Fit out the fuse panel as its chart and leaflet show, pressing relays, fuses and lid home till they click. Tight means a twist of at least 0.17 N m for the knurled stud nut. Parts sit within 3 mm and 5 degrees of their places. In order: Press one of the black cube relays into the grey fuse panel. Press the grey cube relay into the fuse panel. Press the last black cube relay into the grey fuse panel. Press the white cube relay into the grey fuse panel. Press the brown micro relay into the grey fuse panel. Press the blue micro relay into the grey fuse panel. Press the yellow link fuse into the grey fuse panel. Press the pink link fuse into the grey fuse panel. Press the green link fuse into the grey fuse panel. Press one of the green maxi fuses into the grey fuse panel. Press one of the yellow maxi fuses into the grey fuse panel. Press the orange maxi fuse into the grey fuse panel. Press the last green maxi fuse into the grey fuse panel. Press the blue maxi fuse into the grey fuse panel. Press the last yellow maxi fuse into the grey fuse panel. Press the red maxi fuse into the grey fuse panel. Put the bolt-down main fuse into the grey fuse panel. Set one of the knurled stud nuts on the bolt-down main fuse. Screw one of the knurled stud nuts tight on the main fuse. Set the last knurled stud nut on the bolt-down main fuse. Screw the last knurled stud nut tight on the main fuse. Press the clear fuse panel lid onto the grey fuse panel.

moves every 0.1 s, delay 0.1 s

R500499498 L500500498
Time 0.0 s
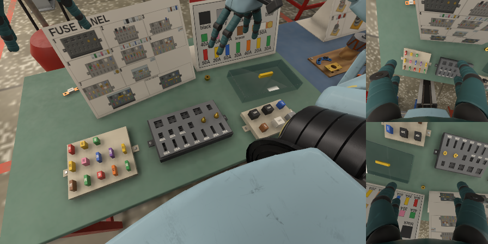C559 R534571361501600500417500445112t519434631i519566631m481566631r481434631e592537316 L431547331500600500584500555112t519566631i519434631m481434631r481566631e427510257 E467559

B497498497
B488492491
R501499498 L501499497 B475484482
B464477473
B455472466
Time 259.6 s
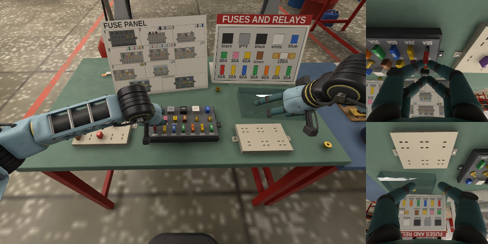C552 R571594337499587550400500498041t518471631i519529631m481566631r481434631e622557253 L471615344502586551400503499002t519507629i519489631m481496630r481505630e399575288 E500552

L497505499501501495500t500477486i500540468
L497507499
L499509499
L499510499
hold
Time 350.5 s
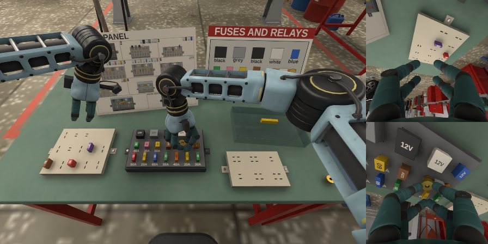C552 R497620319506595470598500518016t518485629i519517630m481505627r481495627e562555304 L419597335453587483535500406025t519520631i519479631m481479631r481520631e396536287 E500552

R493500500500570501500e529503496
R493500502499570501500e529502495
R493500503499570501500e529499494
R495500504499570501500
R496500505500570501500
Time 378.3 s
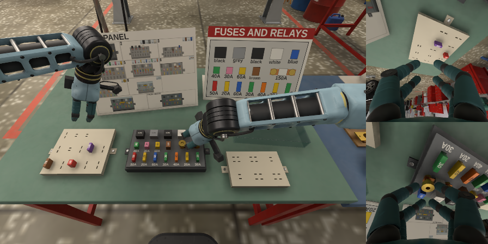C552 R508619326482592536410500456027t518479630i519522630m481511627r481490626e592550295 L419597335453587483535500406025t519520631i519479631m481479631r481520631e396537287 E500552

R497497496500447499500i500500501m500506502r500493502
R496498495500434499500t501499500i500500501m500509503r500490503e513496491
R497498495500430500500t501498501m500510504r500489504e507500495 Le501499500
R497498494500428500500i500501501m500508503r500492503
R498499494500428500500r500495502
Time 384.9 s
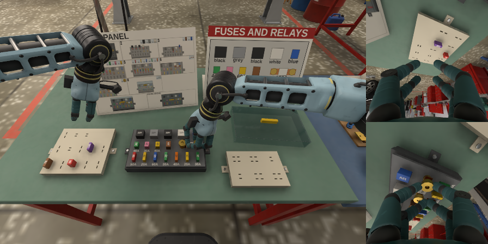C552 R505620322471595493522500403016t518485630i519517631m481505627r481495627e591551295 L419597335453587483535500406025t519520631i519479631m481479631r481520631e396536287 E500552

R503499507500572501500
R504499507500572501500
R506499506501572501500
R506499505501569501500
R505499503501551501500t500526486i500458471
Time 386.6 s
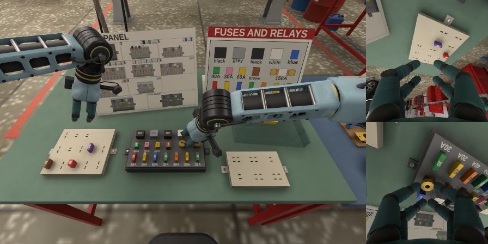C552 R508620327486595527410500456027t518478630i519521630m481512628r481488628e588549297 L419598335453587483535500406025t519520631i519479631m481479631r481520631e396536287 E500552

Ri500506501m500508502r500491502
hold
R500499498m500503501
R499498498500488500500i500499500e504496498
R497497497500467500500i500496500
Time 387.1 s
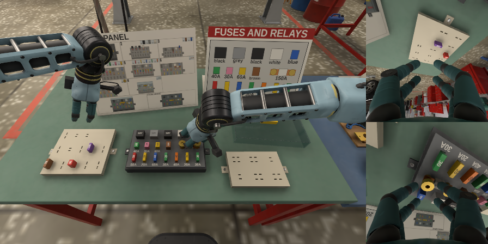C552 R508620327486595527410500456035t518476631i519528631m481522631r481478631e588549296 L419597335453587483535500406025t519520631i519479631m481479631r481520631e396536287 E500552

R496497495500447500500
R496498494501435500500
R496499493501430501500
R497499492501428501500
R498499492500427501500
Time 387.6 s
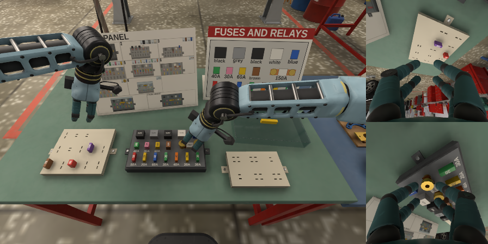C552 R506619325472595511464500407031t518476631i519524631m481523631r481477631e592550294 L419597335453587483535500406025t519520631i519479631m481479631r481520631e396536287 E500552

R500499491500427500500
R501499491500427500500e483508510
R503499491501427501500e480505511
R504500492500427501500
R505500493500427500500
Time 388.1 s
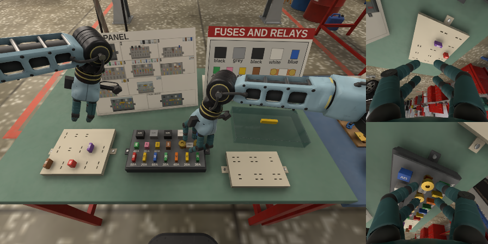C552 R506619321475595482559500419031t518476631i519524631m481523631r481477631e586553297 L419597335453587483535500406025t519520631i519479631m481479631r481520631e396536287 E500552

R506499494500427500500
R507499495500427500500
R508499497500428500500
R509500498500428500500
R509500500501428500500
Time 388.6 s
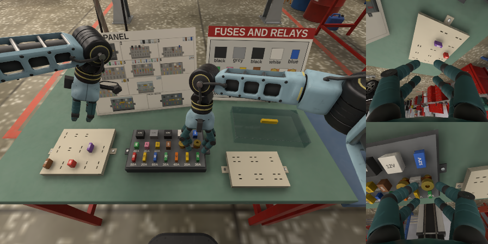C552 R509619319502595469600500506031t518476631i519524631m481523631r481477631e575554302 L419597335453587483535500406025t519520631i519479631m481479631r481520631e396536287 E500552

R508500502501427500500e478491505
R507499503501427499500e482491504
R506499505500427499500e485491503
R505499506500428499500e492490501
R504500507500428499500
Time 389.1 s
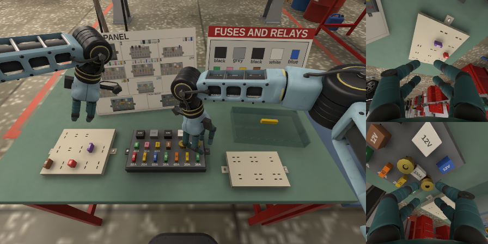C552 R513619321526595485549500587031t518476631i519524631m481523631r481477631e569551303 L419597335453587483535500406025t519520631i519479631m481479631r481520631e396536287 E500552

R502499507500428499500
R501499507500427499500
R499499506500427500500
R498500506500428500500
R496500505500428500500
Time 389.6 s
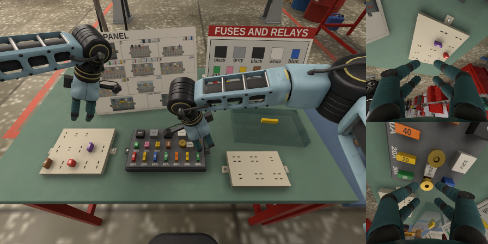C552 R513618325527595514453500588031t518476631i519524631m481523631r481477631e572546302 L419597335453587483535500406025t519520631i519479631m481479631r481520631e396536287 E500552

R495500504501428500500
R495500502501439500500
R497500501501461500500
R499500500500481500500
hold
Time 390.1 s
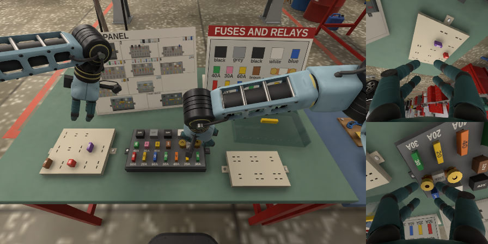C552 R511619327508595530404499527031t518476631i519524631m481523631r481477631e579544300 L419597335453587483535500406025t519520631i519479631m481479631r481520631e396536287 E500552

hold
hold
hold
Rt500506500i500494500m500495500r500505501
Ri500489500r500510501
Rt500506500i500495500m500495500r500506501
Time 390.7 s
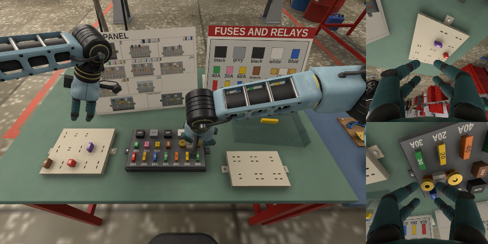C552 R511619327507595530403500524023t518480631i519520631m481520631r481481631e580544300 L419597335453587483535500406025t519520631i519479631m481479631r481520631e396536287 E500552

Rt500506500i500499500m500495500r500506500
Rt500501500m500495500
Rt500502499i500496499m500499500r500503499
Rt500512495i500479492m500484493r500518492
Rt500523489i500465481m500471483r500531481
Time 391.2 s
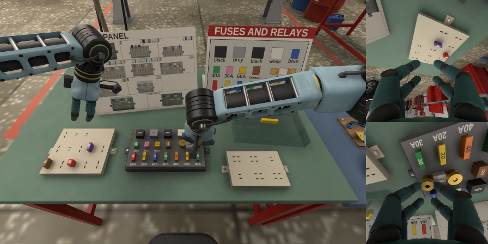C552 R511619327507595530403500524020t518483631i519519632m481515631r481487631e580545300 L419597335453587483535500406025t519520631i519479631m481479631r481520631e396536287 E500552

R501500499500504499500t500529484i500458472m500464475r500536474
R503500498500522500500t500527485i500460473m500472480r500527479
R505499496500543500500i500460474
R506499495500561500500t501527485i500459473m500472480r500527480
R506499493500569500500t501528485i500458472m500471479r500528479
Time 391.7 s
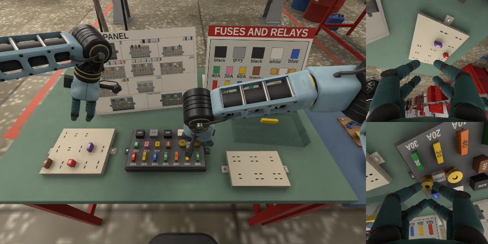C552 R512619326515595527413500549016t518485630i519517631m481507627r481497627e576546301 L419597335453587483535500406025t519520631i519479631m481479631r481520631e396536287 E500552

R505500492500571500500e478507506
R503499491500572500500
R501499491500572500500
R500499491500573500500
R498500491500573500500
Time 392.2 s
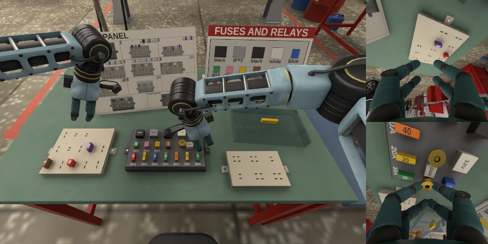C552 R513619323530595502492500600016t519485630i519517631m481507627r481497627e569549303 L419596335453587483535500406025t519520631i519479631m481479631r481520631e396536287 E500552

R497499492500573500500
R495500492500572500500
R494499494500572500500
R493500495500572500500
R493499497500573500500
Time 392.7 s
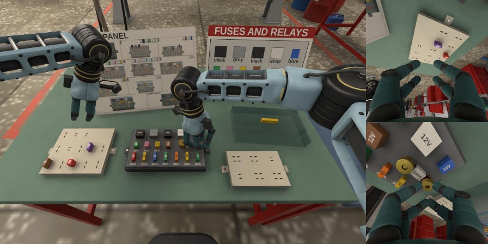C552 R512619319519595476579500561016t519485630i519517631m481507627r481497627e571553303 L419596335453587483535500406025t519520631i519479631m481479631r481520631e396536287 E500552

R492500498500573501500e525503493
R492500500500573501500
R493500502500573501500
R493500503500572501500t500527486i500459473m500471480r500527480
R494499504500572501500
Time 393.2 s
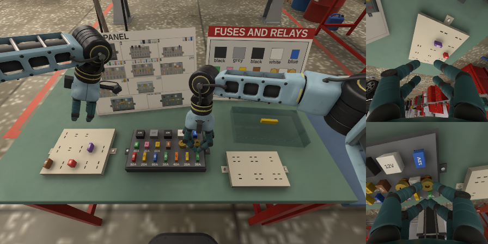C552 R508620319490595471594500466016t519485630i519517631m481507627r481497627e582555300 L419597335453587483535500406025t519520631i519479631m481479631r481520631e396536287 E500552

R495499505500572501500
R497499506500573501500e525492488
R498499507500573501500e521489489
R500499507500573501500
R501499507500572501500t500526486m500473480r500526480
